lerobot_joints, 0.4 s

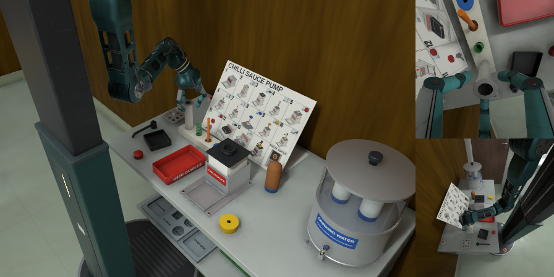R joints -24 -6 106 -37 -85 -111, 372 61 146, 0 1 -100, -70 72 0, 54, tips 0 -35 152, 31 18 152, -31 18 152. Torso joints 835. Base. Camera -382 -836 907, 54 56 -62, 72 -69 1
{"j1.pos": -24.4, "j2.pos": -5.6, "j3.pos": 105.6, "j4.pos": -37.2, "j5.pos": -85.0, "j6.pos": -111.3, "grip.pos": 37, "thumb_x.pos": 0.0, "thumb_y.pos": -35.2, "thumb_z.pos": 152.0, "index_x.pos": 30.7, "index_y.pos": 17.7, "index_z.pos": 152.5, "middle_x.pos": -31.0, "middle_y.pos": 17.9, "middle_z.pos": 152.5, "t1.pos": 834.7, "forward.pos": 0.0, "left.pos": 0.0, "turn_left.pos": 0.0}

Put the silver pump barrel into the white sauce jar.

{"j1.pos": -24.5, "j2.pos": -5.6, "j3.pos": 105.5, "j4.pos": -37.2, "j5.pos": -85.0, "j6.pos": -111.3, "grip.pos": 21, "thumb_x.pos": 0.0, "thumb_y.pos": -22.8, "thumb_z.pos": 152.0, "index_x.pos": 19.6, "index_y.pos": 11.1, "index_z.pos": 152.5, "middle_x.pos": -19.9, "middle_y.pos": 11.3, "middle_z.pos": 152.5, "t1.pos": 834.7, "forward.pos": 0.0, "left.pos": 0.0, "turn_left.pos": 0.0}
